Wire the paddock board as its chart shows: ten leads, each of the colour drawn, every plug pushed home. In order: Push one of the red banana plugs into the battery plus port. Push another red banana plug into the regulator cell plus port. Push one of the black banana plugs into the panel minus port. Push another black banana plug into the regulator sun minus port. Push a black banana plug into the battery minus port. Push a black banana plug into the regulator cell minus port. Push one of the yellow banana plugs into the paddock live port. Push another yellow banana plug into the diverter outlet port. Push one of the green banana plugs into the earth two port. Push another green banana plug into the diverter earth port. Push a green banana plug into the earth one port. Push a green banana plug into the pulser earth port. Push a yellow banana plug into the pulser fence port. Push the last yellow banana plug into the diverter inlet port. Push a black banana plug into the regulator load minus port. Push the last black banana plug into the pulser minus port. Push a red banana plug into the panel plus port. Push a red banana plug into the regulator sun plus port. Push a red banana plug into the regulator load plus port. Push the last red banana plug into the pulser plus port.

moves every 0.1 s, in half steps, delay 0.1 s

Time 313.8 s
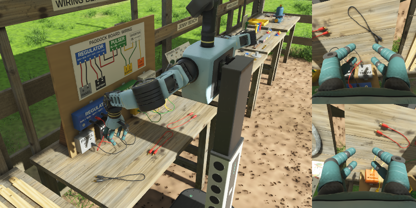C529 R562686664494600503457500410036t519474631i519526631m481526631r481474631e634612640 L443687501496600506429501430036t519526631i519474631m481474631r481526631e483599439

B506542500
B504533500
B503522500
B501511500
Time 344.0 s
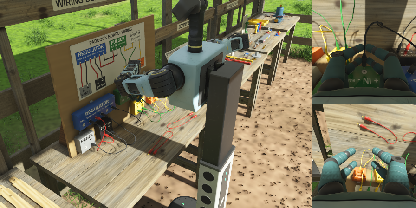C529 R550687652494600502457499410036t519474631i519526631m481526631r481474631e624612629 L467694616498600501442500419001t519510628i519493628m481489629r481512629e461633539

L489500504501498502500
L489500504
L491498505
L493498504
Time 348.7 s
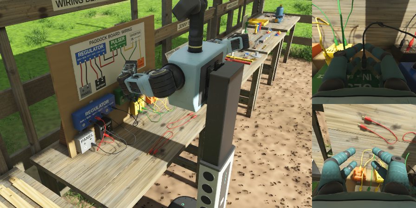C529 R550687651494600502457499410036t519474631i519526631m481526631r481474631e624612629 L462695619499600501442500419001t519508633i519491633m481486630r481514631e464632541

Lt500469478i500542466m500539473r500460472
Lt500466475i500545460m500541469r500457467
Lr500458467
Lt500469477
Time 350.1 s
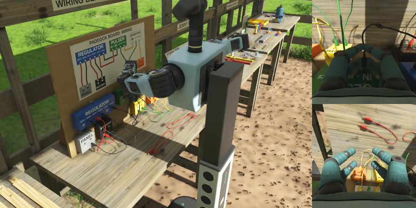C529 R549687651494600502457499410036t519474631i519526631m481526631r481474631e624612628 L462695619499600501441500419000t518505631i519493631m481489629r481512630e465631542

L489498504
L486498508
L483498510
L481500511
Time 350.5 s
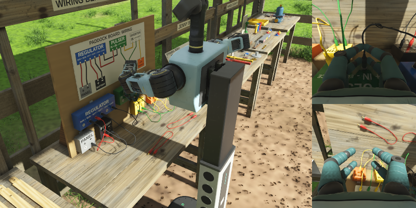C529 R550686651494600503457500410036t519474631i519526631m481526631r481474631e624612629 L462695619499600501441500419000t518505631i519493631m481489629r481512630e467630543

L485500509
L485500506501500502500
hold
hold
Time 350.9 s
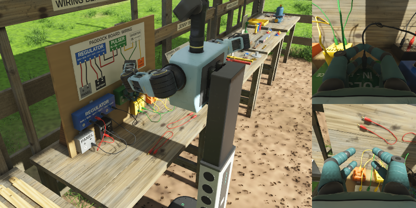C529 R550686651494600503457500410036t519474631i519526631m481526631r481474631e624612629 L461695620499600501441500419000t518505631i519493631m481490629r481512630e468630545

hold
L485500506
L492500502t501473480i500540466m500536473r500461471
L504498495t501488492i500523485m500521489r500476487
L508496490500500500500t501507499i500497497m500499499r500498498
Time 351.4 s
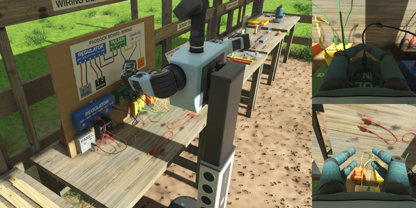C529 R550686651494600503457500410036t519474631i519526631m481526631r481474631e623612629 L461695620499600501441500419000t518506631i519493631m481489629r481513630e467630544

L508496490t501514501i500487500m500491502r500507501
L515486486t501516501i500485500m500490501r500507500
L528470476i500488501m500491502r500507501
L548456460500494500500t500503500i500496500m500496501r500503500
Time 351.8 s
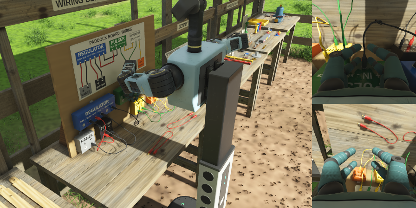C529 R549687652494600502457499410036t519474631i519526631m481526631r481474631e624612628 L463694619499600500441500419021t519519631i519482631m481482631r481518631e463631541

L565454438500482500500m500500501
L574466414499468498500t500505500i500495500m500495500r500506500e448520445
L577482391499454498500
L574500374499444498500
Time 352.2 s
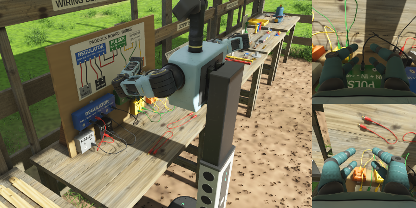C529 R549687652494600502457499410036t519474631i519526631m481526631r481474631e624612629 L475687606499600501454500411032t519525631i519476631m481476631r481524631e455635532

L571512369499436498500r500502500
L569522370498430497500
L567528374496426498500
L563532376496422498500
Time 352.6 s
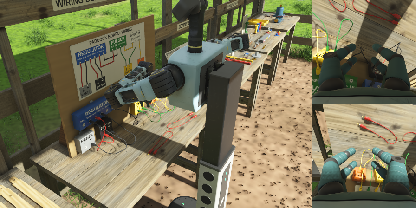C529 R550687651494600502457499410036t519474631i519526631m481526631r481474631e624612628 L488690585499600501492501400036t519526631i519474631m481474631r481526631e450644518

L560538378497422499500
L558548382499420498500
L553558387499422498500
L549574394499422498500
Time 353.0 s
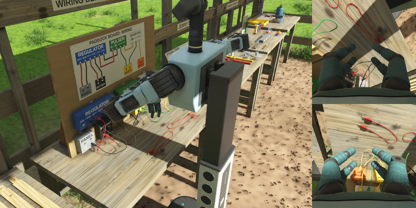C529 R550687651494600502457499410036t519474631i519526631m481526631r481474631e624612629 L497696567499600501533501406036t519526631i519474631m481474631r481526631e452654504

L544590402499426498500
L533606415499428498500e530540414
L518620429499432498500
L488612461499440498500
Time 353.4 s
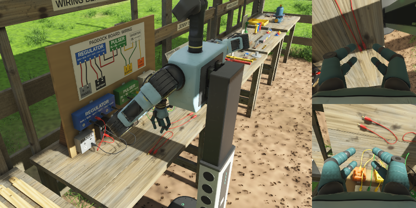C529 R550687651494600502457499410036t519474631i519526631m481526631r481474631e624612629 L504712551500600500570500429036t519526631i519474631m481474631r481526631e457662489

L452586501500450500500
L429552533500462500500
L428524543500476500500
L446510535502488499500
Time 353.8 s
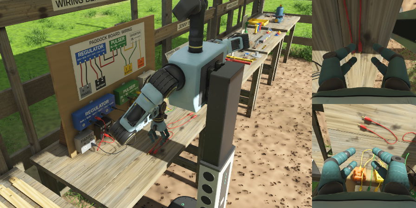C529 R550687651494600502457499410036t519474631i519526631m481526631r481474631e624612629 L494727553500600499588499453036t519526631i519474631m481474631r481526631e459663486

L470502520
hold
L499498498501500502500
hold
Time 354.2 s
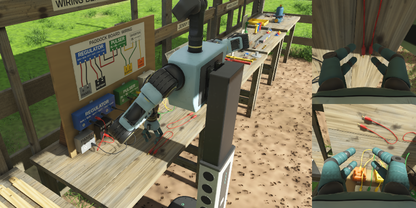C529 R550687651494600502457499410036t519474631i519526631m481526631r481474631e624612629 L491727555501600500589499455036t519526631i519474631m481474631r481526631e458662487

hold
L500514496t500489500i500510500m500505500r500490500
L500528496501502502500e501500502
L499542494t500495500i500505500m500505500r500495500
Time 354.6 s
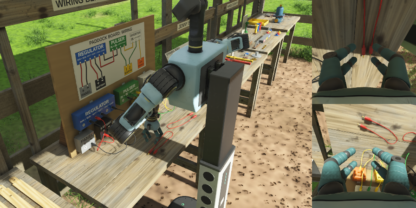C529 R549687652494600502457499410036t519474631i519526631m481526631r481474631e624612629 L491729555500600500589500455022t519519631i519480631m481477631r481520631e459663487

L500548496501504502500t500497500i500504500m500505500r500496500
L500552496m500505500
L500548496t500497499i500504499m500504499r500496499
L500540496t500491497i500513495m500513495r500486495
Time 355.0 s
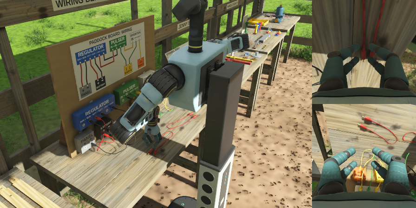C529 R550687651494600502457499410036t519474631i519526631m481526631r481474631e624612629 L490738555499600500588501453015t519516631i519484631m481483631r481516631e460664487

L501530497t499500500i500501500m500502500r500499500
L501522497i500497501
L502514499r500506502
L501510497t500502501m500497501r500504501
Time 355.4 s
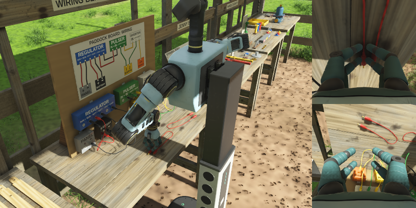C529 R550687651494600502457499410036t519474631i519526631m481526631r481474631e624612629 L490742555499600500588501453012t518515631i519487630m481486630r481513630e462665488

L501506497t500496501i500503501r500497501
Lm500499500
L499508498t501496500i500504500r500496500
Lt501497498i500505498m500506498r500495498
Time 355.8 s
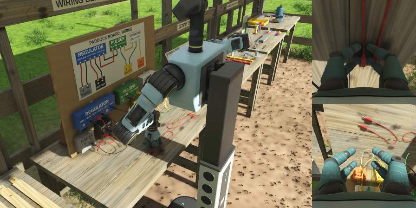C529 R550687651494600502457499410036t519474631i519526631m481526631r481474631e623612629 L491742554500600500588500453008t518512631i519488631m481484631r481512631e462665488

L496510500t500491495i500514493m500517493r500485493
Lt500484492i500524487m500527487r500475486
L496510498t500485493i500523487m500528486r500473485
hold
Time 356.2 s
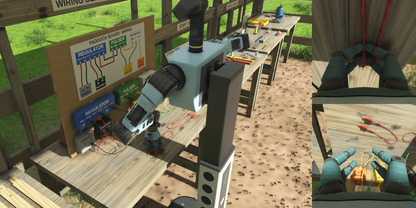C529 R550687651494600502457499410036t519474631i519526631m481526631r481474631e623612629 L491743555499600499588500453000t519508629i519493629m481487630r481511630e462665488

hold
L500478496500502500500i500522487
L499446491500506500500
L490408476500520500500e461468477
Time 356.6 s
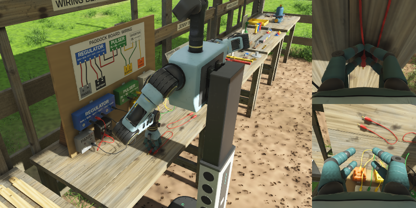C529 R549687652494600502457499410036t519474631i519526631m481526631r481474631e623612629 L491738554499600499587500451000t519507629i519493629m481488630r481511630e461665487

L478388455500534500500e444450461
L460384429498548501500
L444388410498560501500
L428398403498570501500
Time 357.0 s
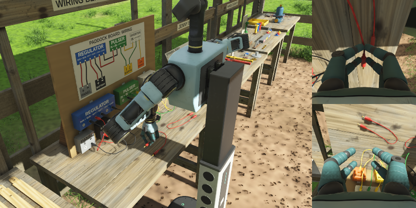C529 R550687651494600502457499410036t519474631i519526631m481526631r481474631e624612629 L483718543498600500570501429000t519507629i519493629m481488630r481511630e451654477

L414408407498574501500
L396418420497576502500
L380428432497576502500
L373434431497574502500
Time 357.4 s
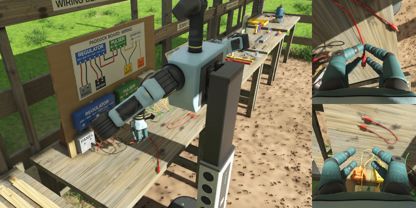C529 R549687651494600502457499410036t519474631i519526631m481526631r481474631e624612629 L468706530498600500537501407000t519507629i519493629m481488630r481511630e446636459

L372440423498572501500
L382444403499570503500
L393448387499572503500
L401462382499578503500
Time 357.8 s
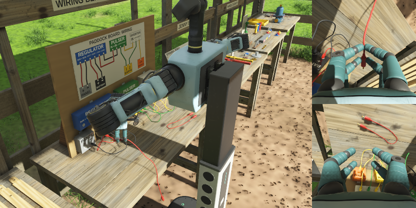C529 R549687651494600502457499410036t519474631i519526631m481526631r481474631e624612629 L445695512497600501490501401000t519507629i519493629m481488630r481511630e453618442

L409486394499582503500
L415532451499578503500
L421574512499566503500
L435604567499548503500
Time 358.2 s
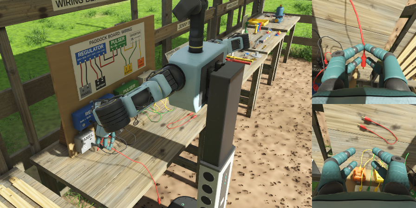C529 R550686651494600503457500410036t519474631i519526631m481526631r481474631e624612629 L431701505497600503449501414000t519507629i519493629m481488630r481511630e457613437

L447616595499528503500e428592599
L458618609501514502500
L460612612
L455598608
